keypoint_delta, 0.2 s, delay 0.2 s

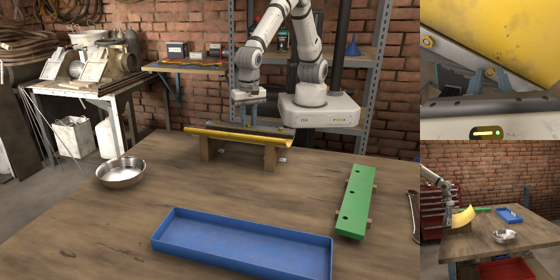R 117 431 1046, 1 100 0, -98 1 -21, 25. Base. Camera 529, -2 43 90, 100 4 0

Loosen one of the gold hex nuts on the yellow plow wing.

R500500500500500481500500518
